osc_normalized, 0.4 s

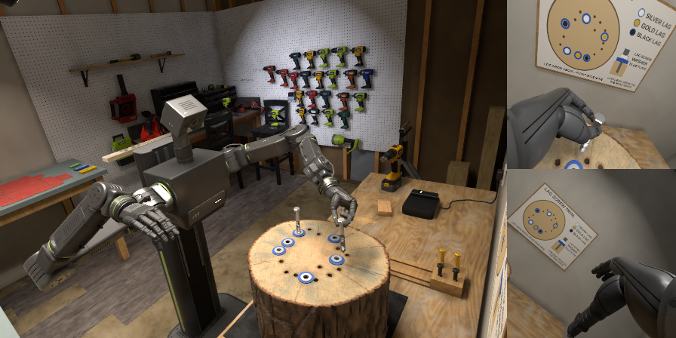R 420 -371 1190, 64 0 -77, 77 0 64, 81, tips 13 -10 103, 18 89 104, 3 90 105, -11 90 102, -24 88 86. L 664 -1 1089, 21 -83 -51, -97 -24 0, 1, tips 12 -30 104, 14 -48 105, 5 -38 53, -9 -35 47, -18 -35 43. Base. Camera 953 -665 1566, -60 70 -38, 78 61 -12

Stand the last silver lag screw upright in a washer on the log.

[0.000, 0.000, 0.000, 0.000, 0.000, 0.000, -1.00, 0.000, 0.000, 0.000, 0.000, 0.000, 0.000, 0.000, 0.000, 0.000, 0.000, 0.000, 0.000, 0.000, 0.000, 0.000, -0.065, 0.028, -0.087, -0.016, 0.030, -0.001, 1.00, 0.000, 0.000, 0.000, 0.000, 0.000, 0.000, 0.000, 0.000, 0.000, 0.000, 0.000, 0.000, 0.000, 0.000, 0.000, 0.000, 0.000, 0.000]
